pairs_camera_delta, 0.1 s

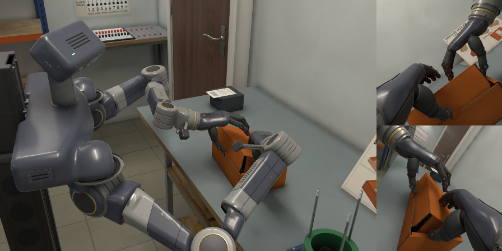R 197 96 1132, -9 62 78, 2 -78 63, 70, tips 14 9 125, 20 95 125, 4 94 125, -13 94 122, -27 95 107. L 146 46 1185, 61 66 44, -78 59 20, 79, tips 15 1 125, 21 -93 126, 4 -94 125, -13 -94 122, -28 -95 107. Base. Camera 727, 0 -88 -47

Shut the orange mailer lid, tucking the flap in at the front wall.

R: position x=-15 y=+17 z=-5 rotation rx=-6.0 ry=+3.9 rz=-0.9 grip=+14 thumb thumb_x=-4 thumb_y=-17 thumb_z=-2 index index_x=+2 index_y=-4 index_z=+1 middle middle_x=+0 middle_y=+0 middle_z=+0 ring ring_x=+0 ring_y=+0 ring_z=+0 | L: position x=-19 y=-15 z=+4 rotation rx=-0.3 ry=+0.8 rz=+3.9 grip=-1 thumb thumb_x=+0 thumb_y=-1 thumb_z=+0 index index_x=+0 index_y=+0 index_z=+0 middle middle_x=+0 middle_y=+0 middle_z=+0 ring ring_x=+0 ring_y=+0 ring_z=+0 little little_x=+0 little_y=+0 little_z=+0 | base forward=+0 left=+0 turn_left=+0.0
